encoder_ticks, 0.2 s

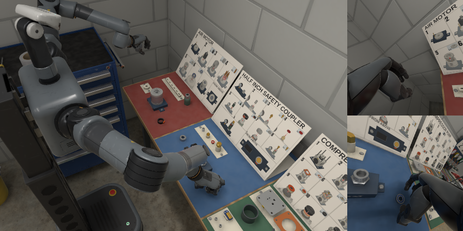R joints 86 98 -122 115 -141 45 -76, 449 -424 843, 0 1 -100, 79 -62 0, 25, tips 17 18 107, 27 75 109, 6 44 75, -13 40 67. L joints 109 95 -123 113 -144 51 -83, 590 406 1013, 33 17 -93, -81 -45 -37, 26, tips 17 -26 123, 25 -68 124, 6 -68 124, -13 -41 67. Torso joints 673. Base. Camera 28 -845 1861, 36 60 -71, 86 -52 0
3029,3157,665,3356,447,2563,1179,25,17,18,107,27,75,109,6,44,75,-13,40,67,3292,3133,650,3333,405,2628,1099,26,17,-26,123,25,-68,124,6,-68,124,-13,-41,67,673,0,0,2048

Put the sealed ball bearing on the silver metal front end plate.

3005,3127,667,3335,431,2554,1209,25,17,18,108,27,75,109,6,44,75,-13,40,67,3292,3133,650,3334,405,2628,1099,26,17,-26,123,26,-68,124,6,-68,124,-13,-41,66,673,0,0,2048
